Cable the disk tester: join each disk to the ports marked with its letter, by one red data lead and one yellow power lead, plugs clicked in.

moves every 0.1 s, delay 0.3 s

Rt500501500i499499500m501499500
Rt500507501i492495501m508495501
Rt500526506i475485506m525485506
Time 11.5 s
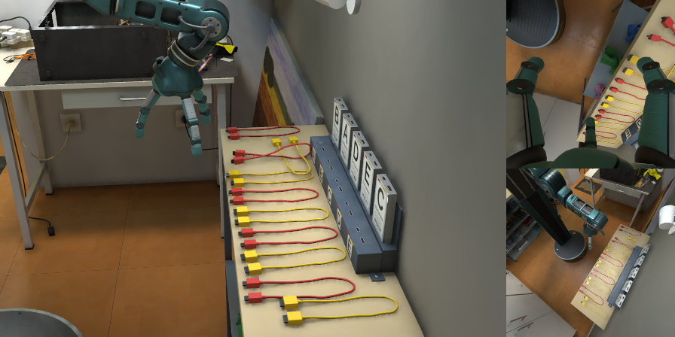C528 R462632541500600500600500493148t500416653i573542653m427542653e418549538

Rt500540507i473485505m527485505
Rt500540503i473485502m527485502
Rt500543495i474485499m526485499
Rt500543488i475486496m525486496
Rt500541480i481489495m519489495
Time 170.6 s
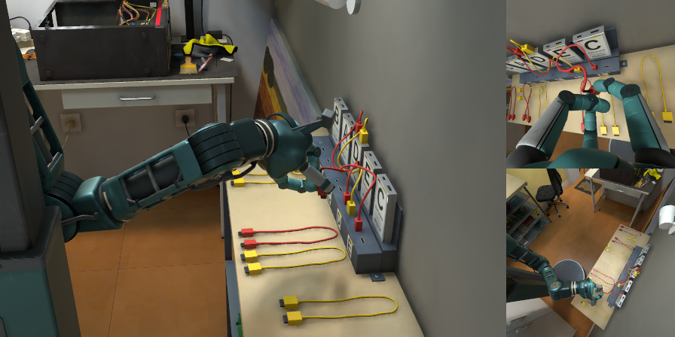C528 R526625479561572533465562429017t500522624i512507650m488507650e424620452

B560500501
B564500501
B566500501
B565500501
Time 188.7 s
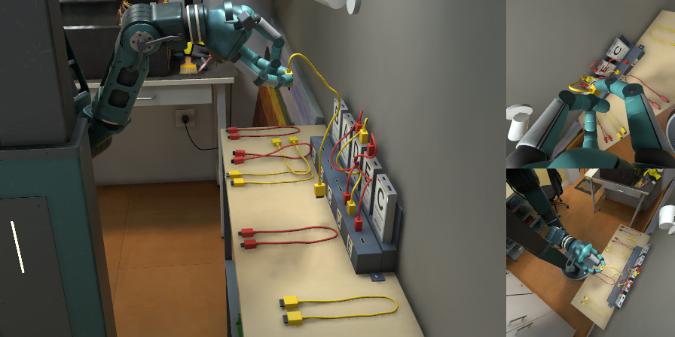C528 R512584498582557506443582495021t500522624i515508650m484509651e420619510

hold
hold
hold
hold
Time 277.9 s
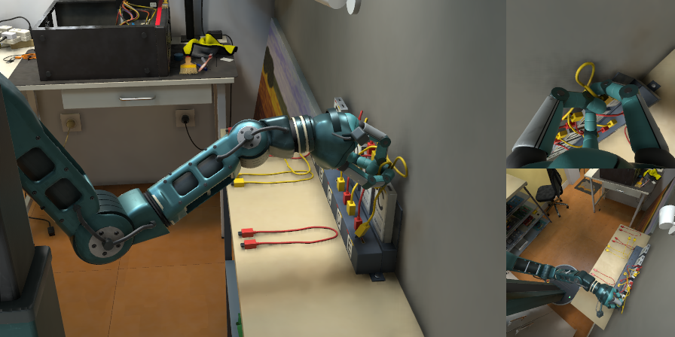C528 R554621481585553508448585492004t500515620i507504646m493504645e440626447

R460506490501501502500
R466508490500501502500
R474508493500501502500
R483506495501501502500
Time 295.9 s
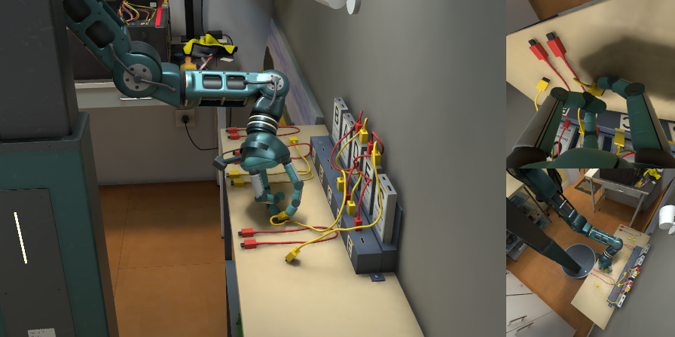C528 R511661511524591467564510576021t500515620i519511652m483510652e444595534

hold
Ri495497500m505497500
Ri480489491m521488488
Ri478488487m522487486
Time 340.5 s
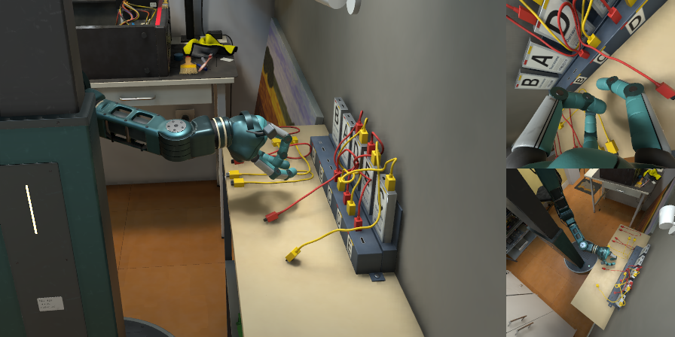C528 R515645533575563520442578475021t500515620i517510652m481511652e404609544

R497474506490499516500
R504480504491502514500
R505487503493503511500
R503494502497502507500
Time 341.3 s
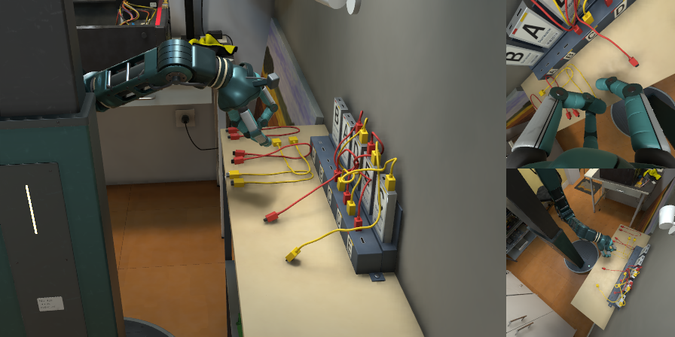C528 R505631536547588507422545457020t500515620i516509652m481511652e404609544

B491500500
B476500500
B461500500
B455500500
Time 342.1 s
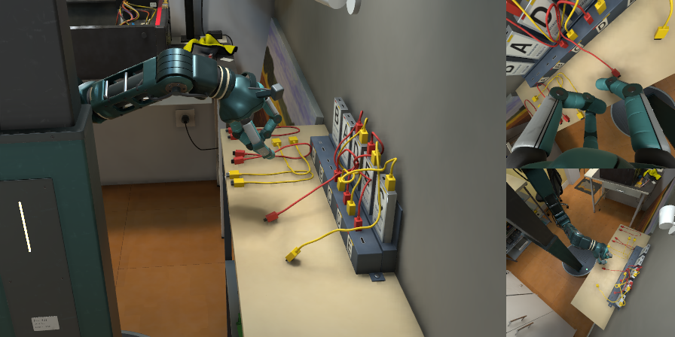C528 R506631519547588507422545457020t500515620i516509652m481511652e406609531

hold
hold
hold
hold
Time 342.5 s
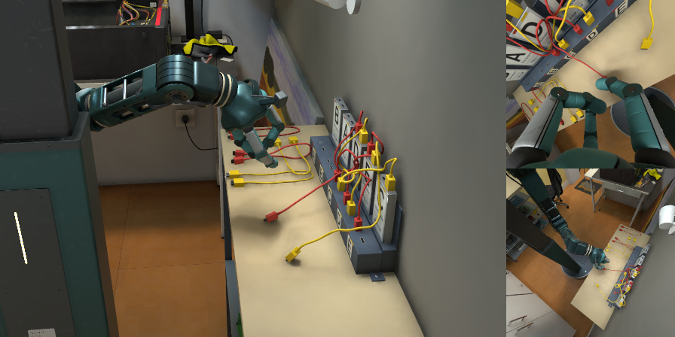C528 R507631515547588507422545457021t500515619i516509652m481511652e407609523

hold
hold
hold
hold
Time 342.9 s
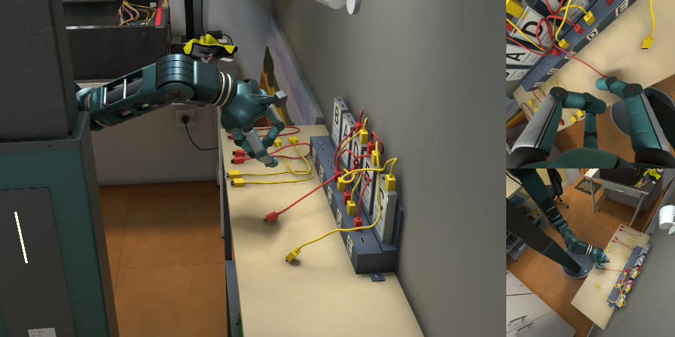C528 R507631514547588507422545457020t500515620i516509652m481511652e406609523

R500500499500500501500
R501502499499502504500
R503505500498503508500
R506511502497504513500
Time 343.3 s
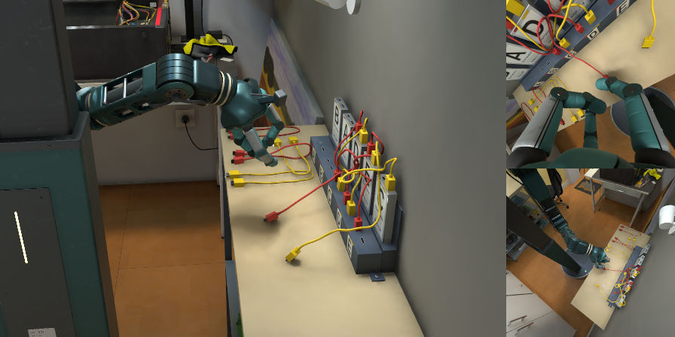C528 R507631515547588507422545457021t500515619i516509652m481511652e406609523

R508515502496505517500
R510518502496506518500
R510520501496506518500
R509521501497506517500
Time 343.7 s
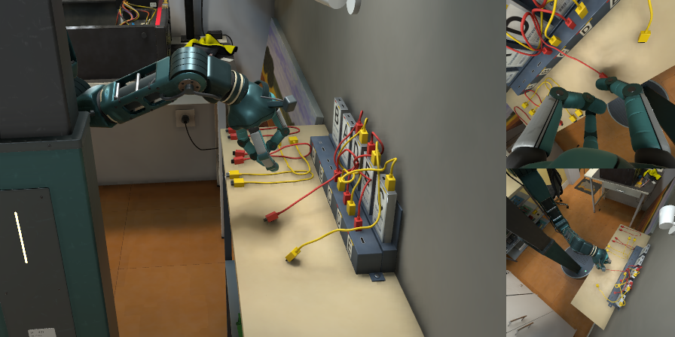C528 R508634515534594502414532459020t500515620i516509652m481511652e412608522

R508521501497506517500
R507522501497506518500
R507522501498506518500
R506522500499506518500
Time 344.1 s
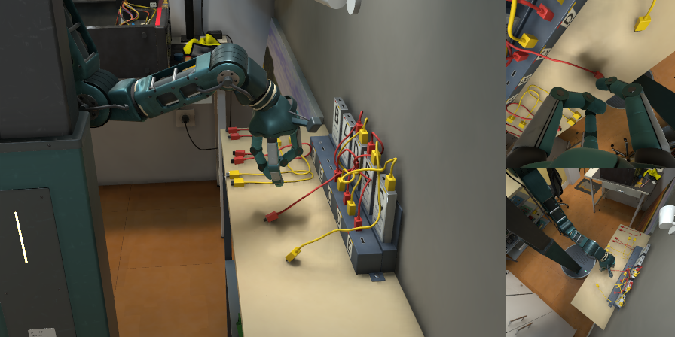C528 R511643515508600496406507467021t500515619i516509652m481511652e425605522

R505521500499506517500
R504518500499506517500
R503514500499505517500
R502510500500504513500
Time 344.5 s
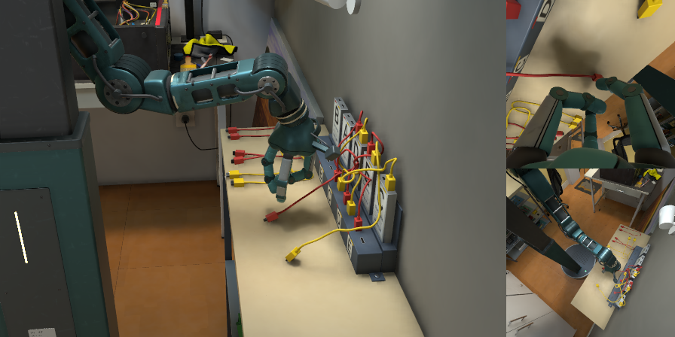C528 R513653515481598494405480475020t500515620i516509652m481511652e440598522

R500506500500503508500
R499503500
hold
hold
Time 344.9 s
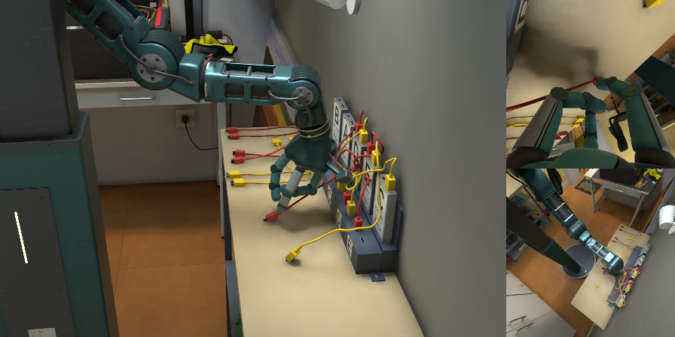C528 R514658515460592496410460482021t500515619i516509652m481511652e455586521

hold
hold
Ri503502500
hold
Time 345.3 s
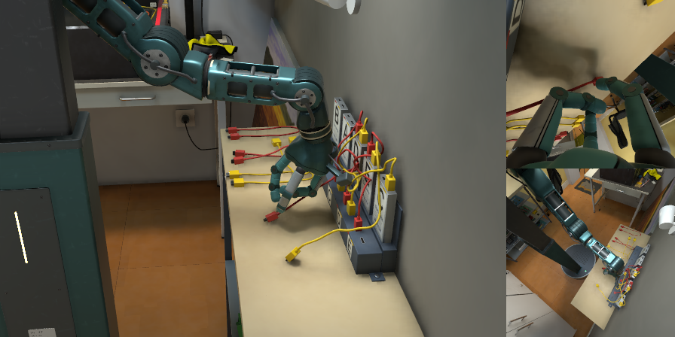C528 R514658515459591496411459482020t500515620i516509652m481511652e457584521

hold
hold
hold
hold
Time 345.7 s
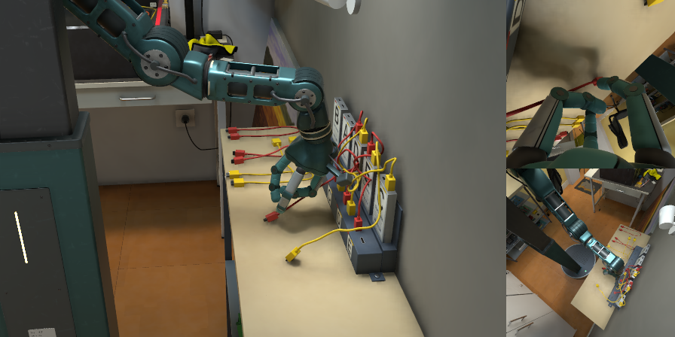C528 R514658515459591496411459482023t500515619i518511652m481511652e457584521

hold
hold
hold
R498500500498499496500
R495499500496499491500
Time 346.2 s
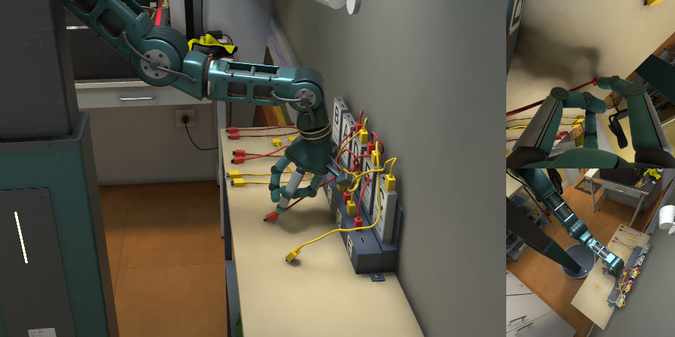C528 R514658515459591496411459482023t500515620i519511652m481511652e457585521

R491498501493498487500
R488497501491498484500
R488497501490498483500
R489497501491498484500
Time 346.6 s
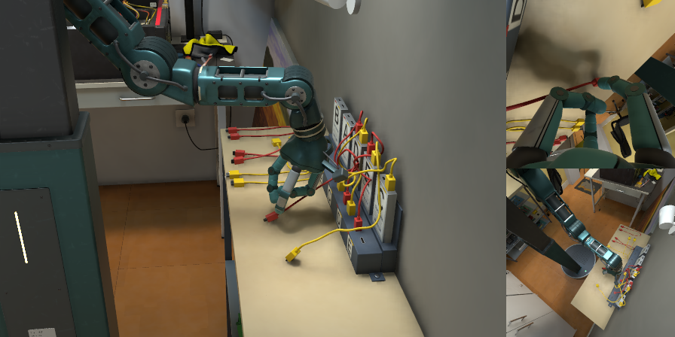C528 R513658515467594491408466483023t500515619i519511652m481511652e452590522

R493498501492498486500
R496500500494498489500
R500505499496499494500
R504511498
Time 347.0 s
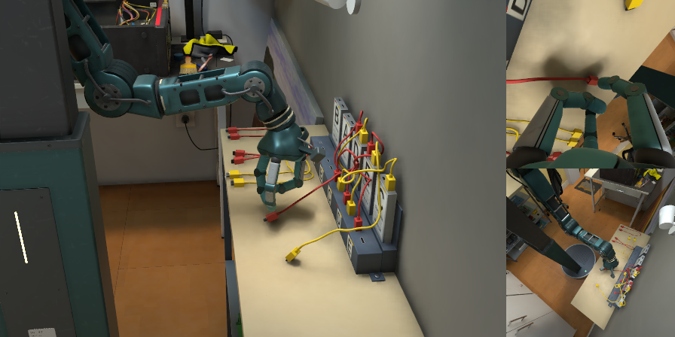C528 R509657515490597478402486483023t500515620i519511652m481511652e433602526

R505512498
R505510498
R503506499
R502504499
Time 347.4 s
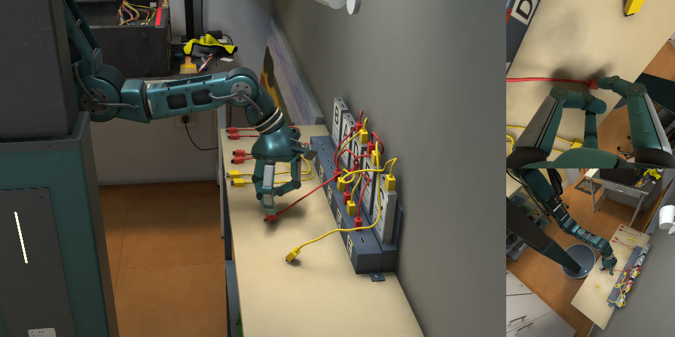C528 R509660515498596473402493483023t500515619i519511652m481511652e427604527

hold
hold
hold
Ri483490495m516491496
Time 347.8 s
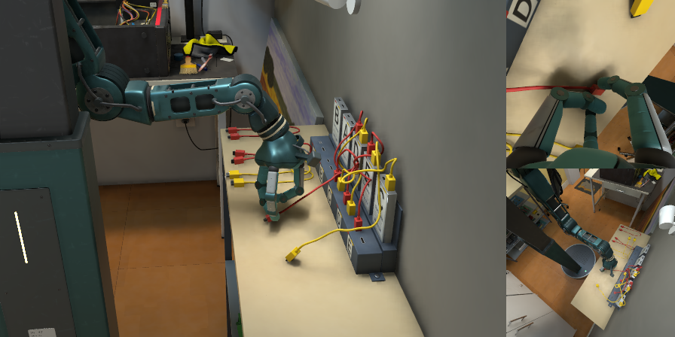C528 R511662514498596473402493483023t500515620i519511652m481511652e428604527

Ri479488488m521488488
Ri479488487m521488487
Ri479488485m521488485
Ri479488485m521488485
hold
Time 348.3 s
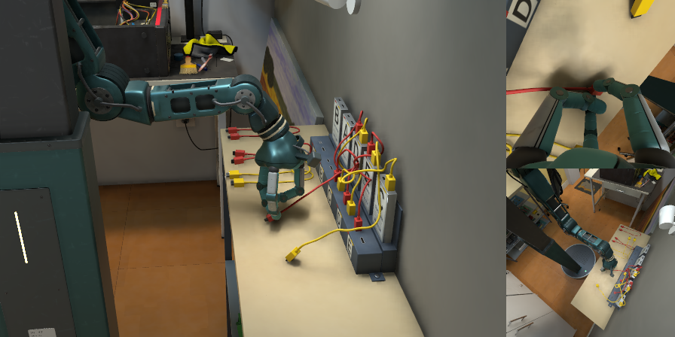C528 R511662514498596473402493483013t500515619i512507650m487508651e429604527

hold
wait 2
R500495500501500497500
R502489499501500494500
R507481497504500489500
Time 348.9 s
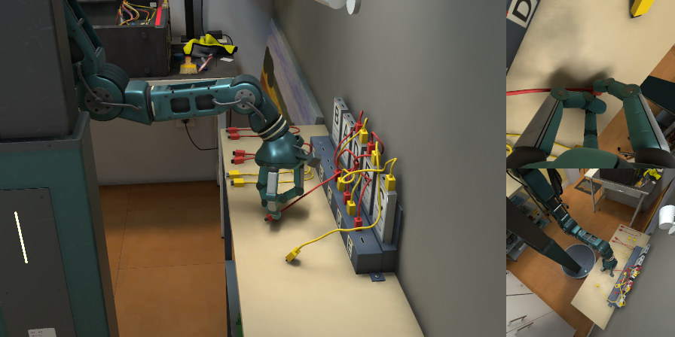C528 R510662514498596473402493483012t500515619i512507650m487507650e429604527

R512475494507500485500
R516471491509498483500
R519469489509496483500
R521469486509494483500
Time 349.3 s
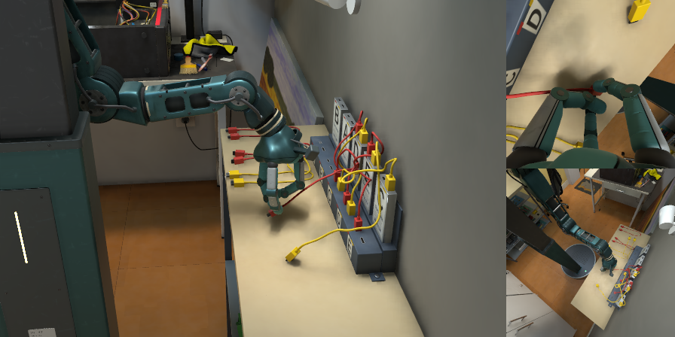C528 R512658514506597475402502482012t500515620i512507650m487507650e425605526

R521471484508494483500
R520472482507494483500
R519473481506494483500
R518474479506495482500
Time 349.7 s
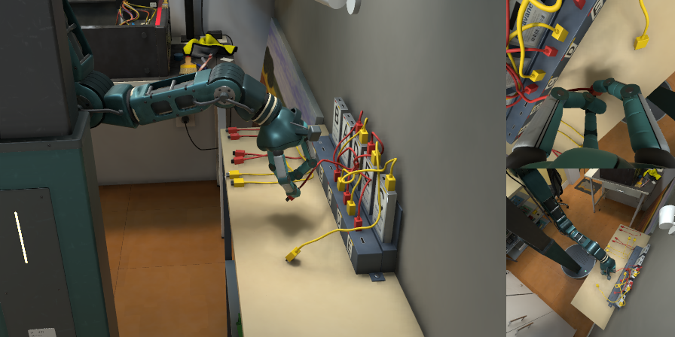C528 R520645509531594489406528479012t500515619i512507650m487507650e422606523

R517475477505496481500
R516476475505497481500
R517478474505498482500
R520481475505500482500
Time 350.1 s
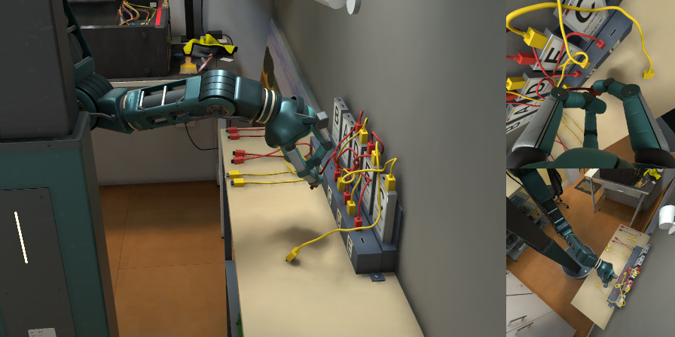C528 R529633502554584500418552476012t500515620i512507650m487507650e422606518

R524484478506502482500
R528490487507502484500
R530495496508502486500
R527499502508504488500
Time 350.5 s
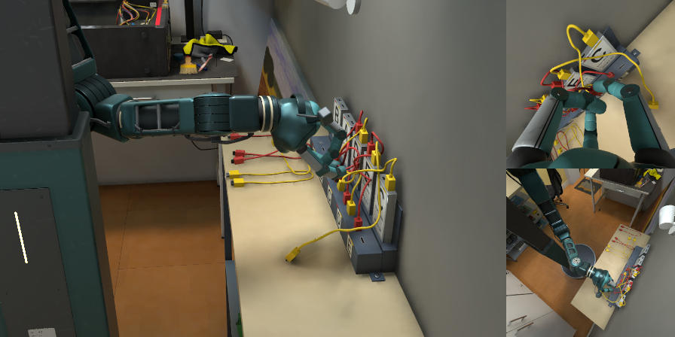C528 R537624491574567507436574478012t500515619i512507650m487507650e424604513

R521501505508506489500
R513501505506505493500
R507500503503503497500
R504500502501502499500
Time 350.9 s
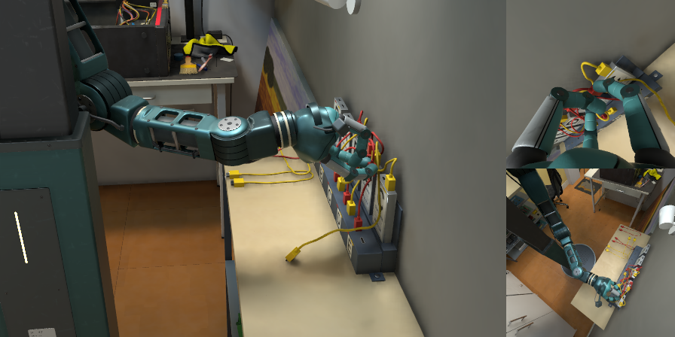C528 R549621488586549510452587489012t500515620i512507650m487507650e432600509

R502501501
hold
hold
hold
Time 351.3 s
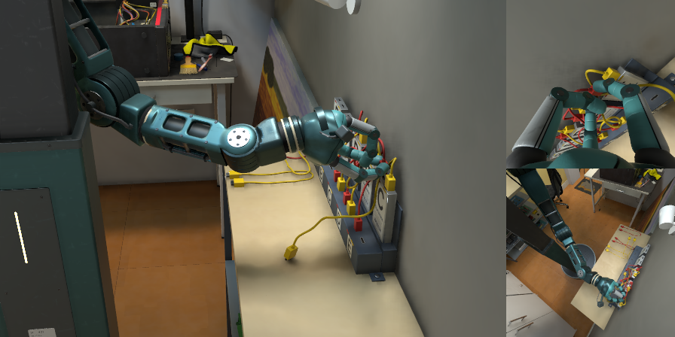C528 R553621489590543508457590497012t500515619i512507650m487507650e435599510

hold
R500499501
hold
R500499501
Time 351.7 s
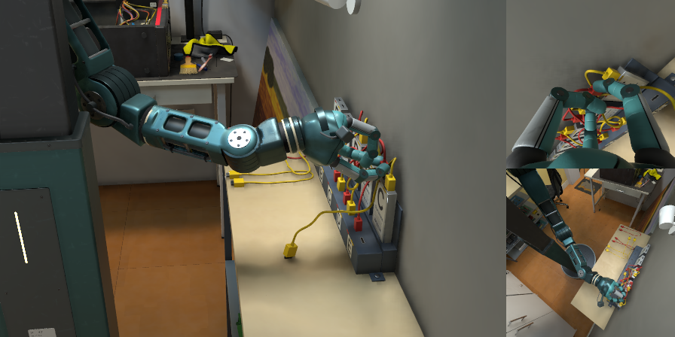C528 R553621489590543508457590497012t500515620i512507650m487507650e434599510

hold
hold
hold
R501501501495500500500
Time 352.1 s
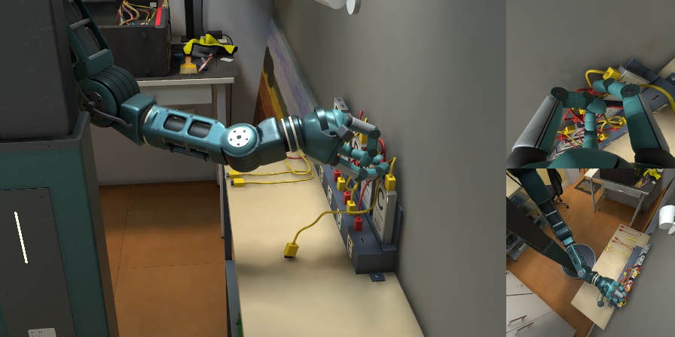C528 R553621489590543508457590497012t500515619i512507650m487507650e434599510

R502502502491500501500
R502503502493499501500
R502504502
R501504501502500501500
R501503502506500501500
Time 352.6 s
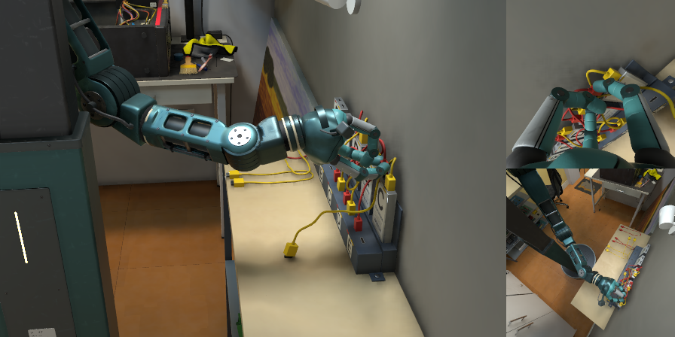C528 R553621489590544505457590491012t500515620i512507650m487507650e434599510

R501503500510500501500
R501504498513500501500
R501505498
R501506499502500501500
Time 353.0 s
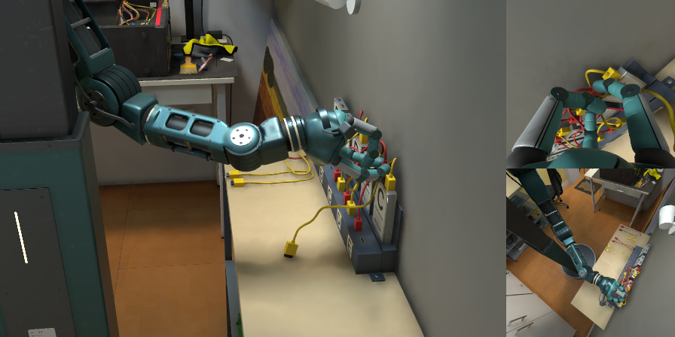C528 R554622490589544506456589492012t500515619i512507650m487507650e435599510

R502508500498500501500
R502511500498500501500
R503512500
R505513501
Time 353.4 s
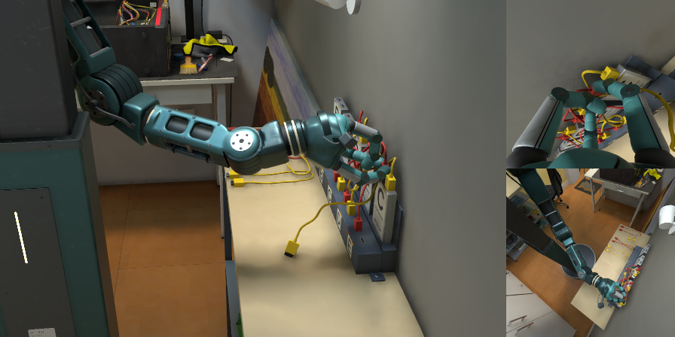C528 R554622489589544511456590501012t500515620i511506649m487508650e436598509

R505514501
R504514501
R502514501
R500514500
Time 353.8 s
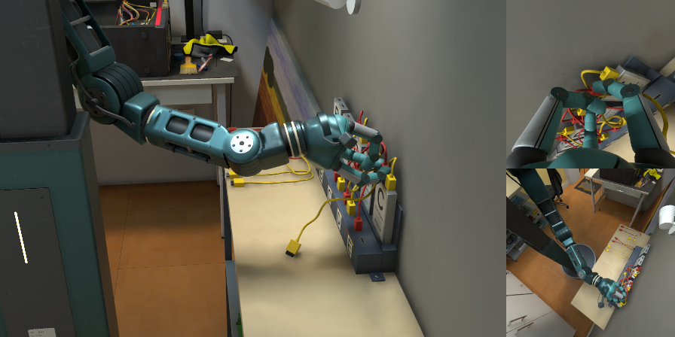C528 R554623489590543510457590499012t500515619i511506649m487508650e437597509

R499514501
R500513501
R503513501
R505513501
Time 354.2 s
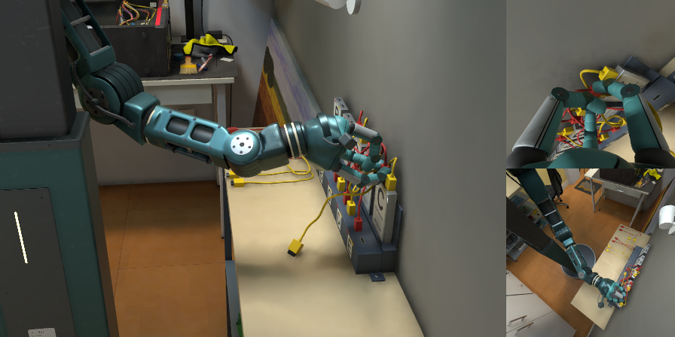C528 R554623489590543510457590499012t500515620i511506649m487508649e437598509

hold
hold
R502514501
R500513501
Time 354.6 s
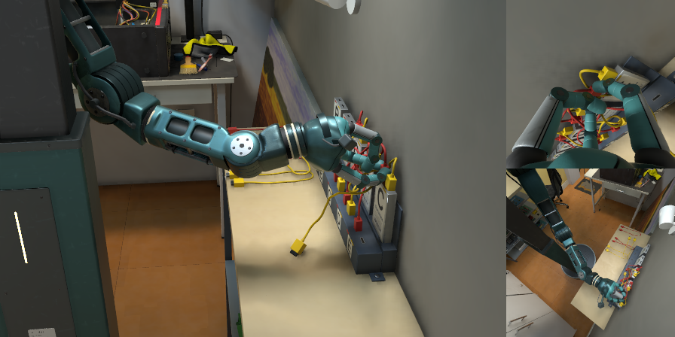C528 R554623489590543510457590500012t500515619i511506649m487508649e437597509

hold
hold
R502511501
R504512501
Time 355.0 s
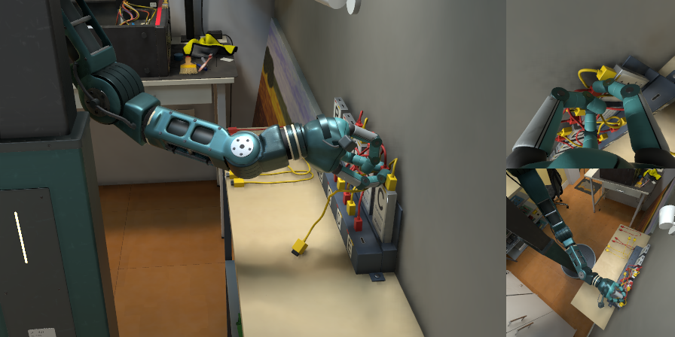C528 R554624489590543510457590499012t500515620i511506649m487507649e437598509

R505512501
hold
R503512501
R501511501
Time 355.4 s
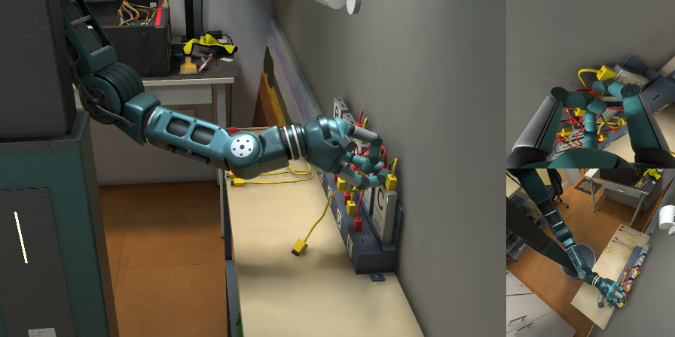C528 R554624489590543510457590500012t500515619i511506649m487507649e437597508

R501509501
R502506501
R501503501
R501500501
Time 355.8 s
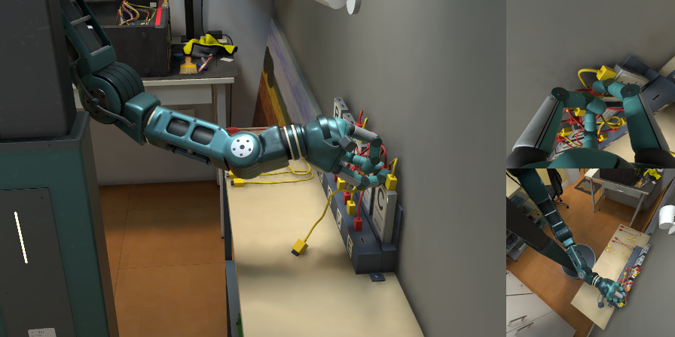C528 R554624489590543510457590500012t500515620i511506649m487507649e437597509

hold
hold
Ri496498496m504497496
Ri511506498m490506498
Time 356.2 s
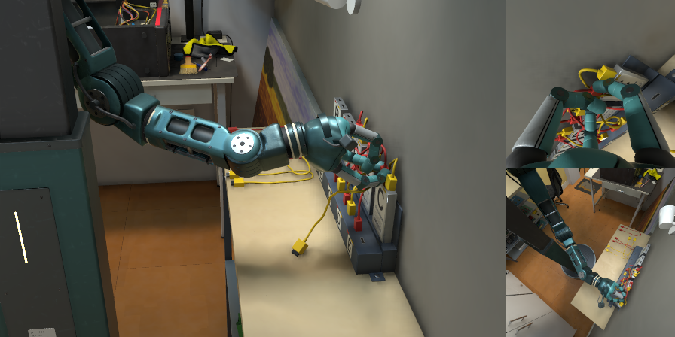C528 R554624489589544510455589500012t500515619i511506649m487507649e436598509

Rm489506498
Ri511506497m489506497
Ri514508501m489506501
Ri513507505m494503503
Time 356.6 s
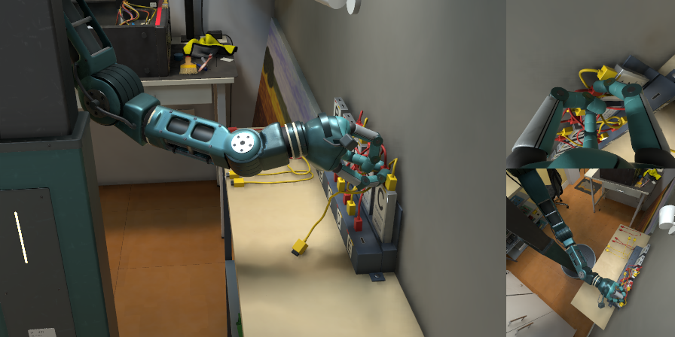C528 R554624489589544510455589500014t500515620i513507648m486508648e436598509

Ri506503506m497501503
Ri497498505
Ri491495503m499501502
Ri489494502
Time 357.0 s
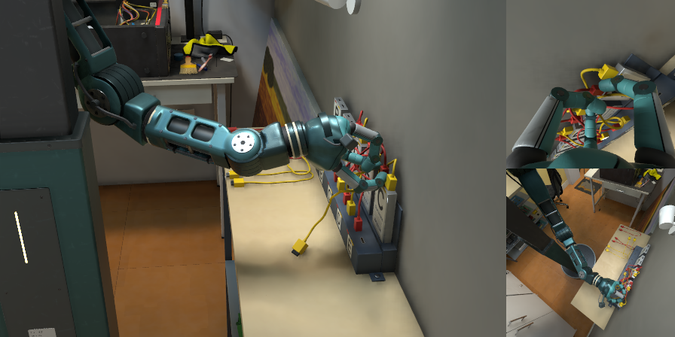C528 R554624490589544510455590500027t500515619i520512644m477513646e436598509

Ri492495502
Ri498499502
Ri504503501
R502499501i510506498
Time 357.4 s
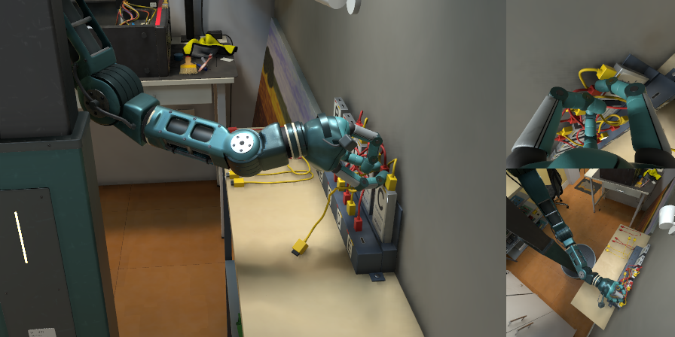C528 R554624489589545510455589500021t500515620i513508649m477513648e436598509

R498498501i511506498
R492496499i511506497
R484493498i511506498
R477490497i506504500
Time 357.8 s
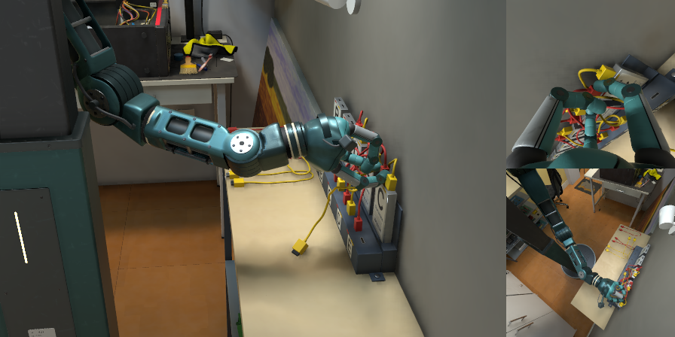C528 R554624489589545510455589500021t500515619i513508649m477513648e436598509

R474488497i496498504m500500502
R474489497i489494503m501499503
R483493498i490494503
R494497500i494497503m502499502
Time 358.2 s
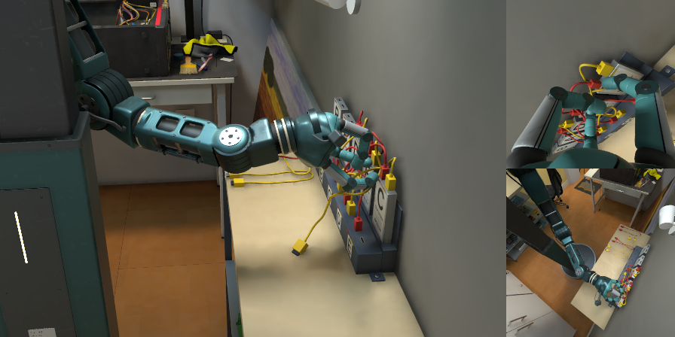C528 R548621488589545510455589500031t500515620i525515646m476514649e430602511

R500499500i498499502
hold
hold
hold
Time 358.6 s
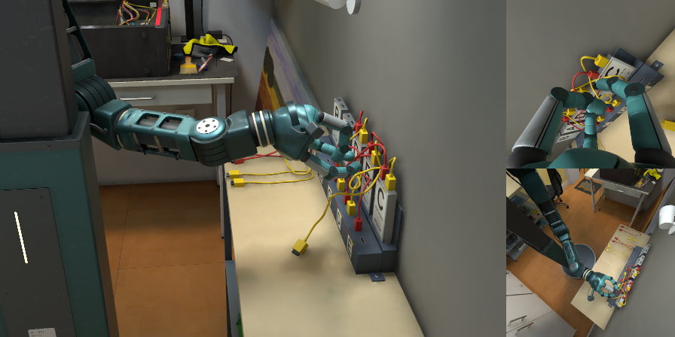C528 R541618488589545510455589500024t500515619i517510651m477513651e423604513

hold
R500501499
hold
hold
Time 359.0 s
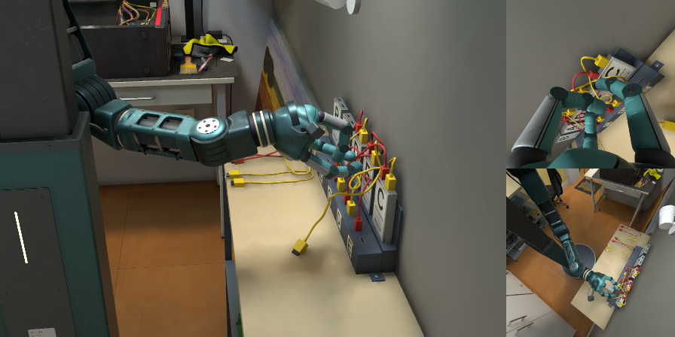C528 R541618488589545510455589500022t500515620i516509652m478513652e423604513

hold
hold
R499494502496498503500
R496490504493495506500
R486490509490493509500
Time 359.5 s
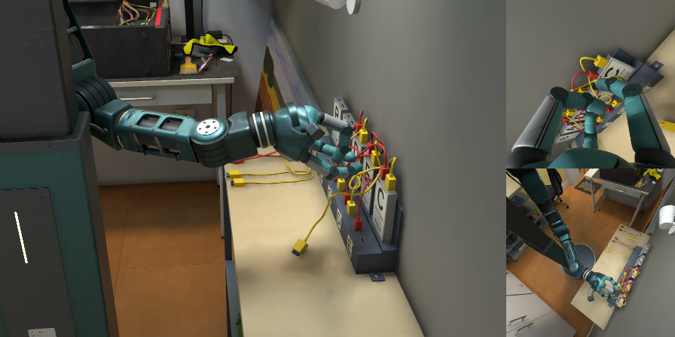C528 R541618487589545510455589500022t500515619i516509652m478513652e423604512

R476496514489492511500
R468505518488492512500
R465513520487492512500
R465519520487491512500
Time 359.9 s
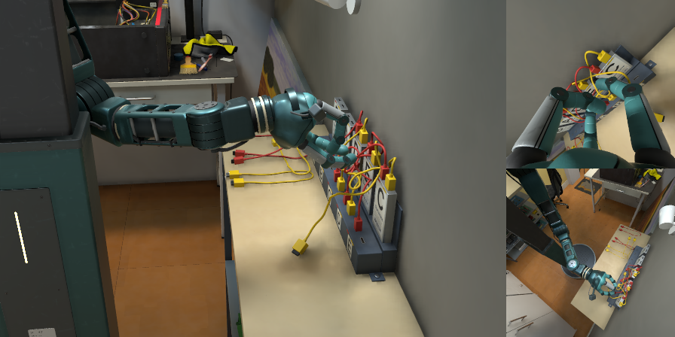C528 R537615490583554511447584487022t500515620i516509652m478513652e422605513

R466521520487491512500
R469521519488491512500
R471520518487491512500
R475516516487491512500
